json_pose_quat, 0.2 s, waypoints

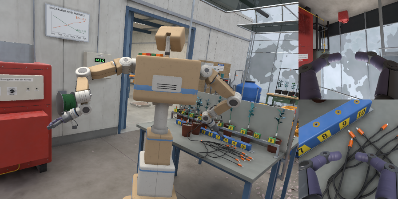R 125 -547 74, -2 -71 -71, -100 3 1, 24, tips 0 -20 130, 0 20 131. L -276 680 212, -18 84 -51, -98 -21 0, 25, tips 0 21 130, 0 -20 131. Base. Camera -1373 183 625, 98 -6 -18, -4 -99 9
{"right": {"position": [0.125, -0.547, 0.074], "rotation": [0.275, 0.646, -0.661, 0.265], "gripper": 0.024, "thumb": [0.000, -0.020, 0.130], "index": [0.000, 0.020, 0.131]}, "left": {"position": [-0.276, 0.680, 0.212], "rotation": [0.311, -0.675, 0.546, 0.388], "gripper": 0.025, "thumb": [0.000, 0.021, 0.130], "index": [0.000, -0.020, 0.131]}, "base": [0.000, 0.000, 0.000]}

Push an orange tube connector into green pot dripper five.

{"right": {"position": [0.126, -0.547, 0.074], "rotation": [0.274, 0.646, -0.661, 0.267], "index": [0.000, 0.021, 0.130]}, "left": {"position": [-0.276, 0.680, 0.211], "thumb": [0.000, 0.021, 0.131], "index": [0.000, -0.021, 0.131]}}
